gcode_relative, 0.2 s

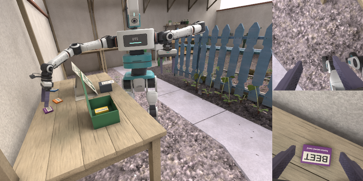R 532 -684 70, 24 -25 -94, -72 -70 0, 110. L 338 241 192, 0 0 -100, 0 -100 0, 76. Base. Camera 1395 64 510, -91 -7 -40, -4 100 -8

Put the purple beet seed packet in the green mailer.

T1 G91 G1 X-1.2 Y-0.1 Z-29.5 A0.0 B0.0 C0.0 S106.3
